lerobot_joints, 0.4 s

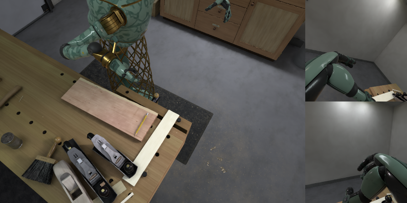R joints 123 128 84 137 -107 -46 66, 347 -353 1184, 69 41 -60, 68 -65 34, 29, tips 13 11 91, 13 67 92, 5 37 63. L joints 132 59 46 95 2 -32 6, 456 118 1228, -11 -96 -27, -99 9 9, 81, tips 13 10 103, 18 -89 104, 3 -89 105. Torso joints 777. Camera 674 -752 1807, -30 45 -84, 84 54 0
{"right_j1.pos": 123.2, "right_j2.pos": 128.3, "right_j3.pos": 83.9, "right_j4.pos": 136.9, "right_j5.pos": -107.3, "right_j6.pos": -46.1, "right_j7.pos": 65.6, "right_grip.pos": 36, "right_thumb_x.pos": 13.1, "right_thumb_y.pos": 10.6, "right_thumb_z.pos": 91.4, "right_index_x.pos": 13.2, "right_index_y.pos": 66.9, "right_index_z.pos": 91.9, "right_middle_x.pos": 5.2, "right_middle_y.pos": 36.9, "right_middle_z.pos": 62.8, "left_j1.pos": 132.5, "left_j2.pos": 58.8, "left_j3.pos": 45.6, "left_j4.pos": 94.7, "left_j5.pos": 2.5, "left_j6.pos": -32.4, "left_j7.pos": 5.6, "left_grip.pos": 100, "left_thumb_x.pos": 12.7, "left_thumb_y.pos": 10.3, "left_thumb_z.pos": 103.3, "left_index_x.pos": 17.8, "left_index_y.pos": -89.0, "left_index_z.pos": 104.3, "left_middle_x.pos": 3.4, "left_middle_y.pos": -89.5, "left_middle_z.pos": 105.3, "t1.pos": 776.5}

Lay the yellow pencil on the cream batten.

{"right_j1.pos": 113.6, "right_j2.pos": 117.9, "right_j3.pos": 73.0, "right_j4.pos": 127.9, "right_j5.pos": -114.7, "right_j6.pos": -43.2, "right_j7.pos": 44.2, "right_grip.pos": 14, "right_thumb_x.pos": 13.7, "right_thumb_y.pos": 26.0, "right_thumb_z.pos": 87.7, "right_index_x.pos": 14.7, "right_index_y.pos": 52.5, "right_index_z.pos": 87.9, "right_middle_x.pos": 5.2, "right_middle_y.pos": 36.9, "right_middle_z.pos": 59.8, "left_j1.pos": 132.5, "left_j2.pos": 58.9, "left_j3.pos": 45.6, "left_j4.pos": 94.8, "left_j5.pos": 2.5, "left_j6.pos": -32.4, "left_j7.pos": 5.6, "left_grip.pos": 100, "left_thumb_x.pos": 12.7, "left_thumb_y.pos": 10.3, "left_thumb_z.pos": 103.3, "left_index_x.pos": 17.8, "left_index_y.pos": -89.0, "left_index_z.pos": 104.3, "left_middle_x.pos": 3.4, "left_middle_y.pos": -89.5, "left_middle_z.pos": 105.3, "t1.pos": 776.5}
